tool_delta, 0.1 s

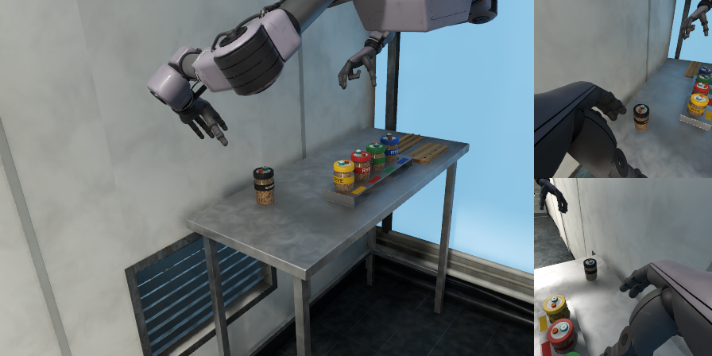R 300 367 1647, -1 87 -49, -100 0 3, 88, tips 15 -5 124, 25 98 126, 5 99 125, -11 40 66, -27 38 59. L -140 365 1154, 49 86 10, 16 2 -99, 86, tips 15 4 124, 25 -97 126, 5 -97 125, -15 -97 122, -38 -94 107. Base. Camera 687, -3 39 92, 100 7 0

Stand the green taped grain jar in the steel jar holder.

R500501498500501500499t500500500i500501500m500500500r500500500l500500500 L500500500t500500500i500500500m500500500r500499500l499498500 B500500500
